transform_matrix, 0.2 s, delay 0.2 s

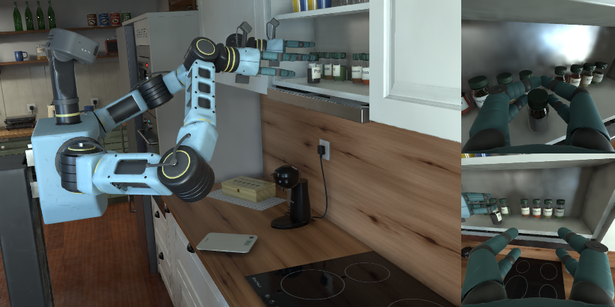R 579 -211 1604, 97 15 -17, 15 -99 0, 59, tips 19 -38 131, 19 38 131, -19 37 131, -19 -37 131. L 761 0 1625, 95 -30 -9, -31 -95 0, 0, tips 19 8 125, 19 -2 123, -19 -22 131, -19 22 131. Camera 73 -1415 1687, 28 93 -22, 95 -30 -6
right matrix: 0.169 0.148 0.975 0.579 0.021 -0.989 0.146 -0.211 0.985 -0.004 -0.170 1.604; gripper: 0.059; thumb: 0.019 -0.038 0.131; index: 0.019 0.038 0.131; middle: -0.019 0.037 0.131; ring: -0.019 -0.037 0.131
left matrix: 0.087 -0.306 0.948 0.761 -0.031 -0.952 -0.305 0.000 0.996 -0.002 -0.092 1.625; gripper: 0.000; thumb: 0.019 0.008 0.125; index: 0.019 -0.002 0.123; middle: -0.019 -0.022 0.131; ring: -0.019 0.022 0.131

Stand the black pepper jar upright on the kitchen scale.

right gripper: 0.060
left matrix: 0.086 -0.306 0.948 0.760 -0.030 -0.952 -0.305 0.000 0.996 -0.003 -0.091 1.632; gripper: 0.026; thumb: 0.019 0.021 0.131; index: 0.019 -0.021 0.130; middle: -0.019 -0.021 0.131; ring: -0.019 0.020 0.131
